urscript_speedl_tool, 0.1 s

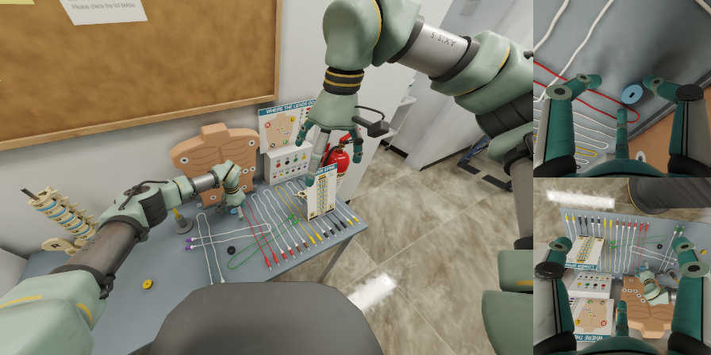R 126 251 325, 0 100 0, -100 0 -2, 142, tips 0 -82 147, 71 41 147, -71 41 147. L -137 667 473, 0 100 0, -100 0 -1, 67, tips 0 42 146, 36 -20 147, -36 -21 146. Base. Camera 1470, 0 69 72, 100 0 0

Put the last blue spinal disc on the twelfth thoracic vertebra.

speedl(in_tool([0.000, 0.000, 0.000, 0.00, 0.00, 0.00]), a=5) # right
rq_move(0) # right
set_thumb([0.000, 0.000, 0.000]) # right
set_index([0.000, 0.000, 0.000]) # right
set_middle([0.000, 0.000, 0.000]) # right
speedl(in_tool([0.000, 0.000, 0.000, 0.00, 0.00, 0.00]), a=5) # left
rq_move(134) # left
set_thumb([0.000, 0.000, 0.000]) # left
set_index([0.000, 0.000, 0.000]) # left
set_middle([0.000, 0.000, 0.000]) # left
set_base([0.000, 0.000, 0.00])
